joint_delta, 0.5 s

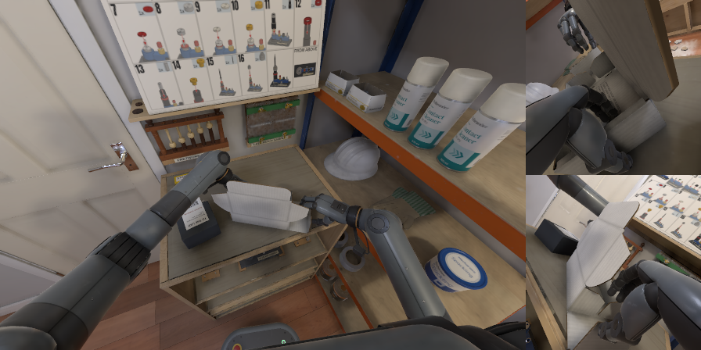R joints -23 23 3 130 71 -55 -49, 443 -204 95, 35 36 -87, 60 62 50, 43, tips 16 16 124, 26 75 125, 6 75 124, -13 40 67. L joints 43 18 -37 69 76 -82 -73, 559 16 26, -2 -3 -100, 32 95 -3, 64, tips 17 -7 124, 27 -87 125, 6 -87 124, -13 -40 67. Torso joints 778. Base. Head -7 47. Camera 126 -9 653, 68 -8 -73, -12 -99 0

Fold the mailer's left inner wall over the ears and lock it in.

R548574600401600417460498t500501500i500501500r500500499 L507492487476490501499501t500500500i500500500m500497502r500500501 T499 B500500500
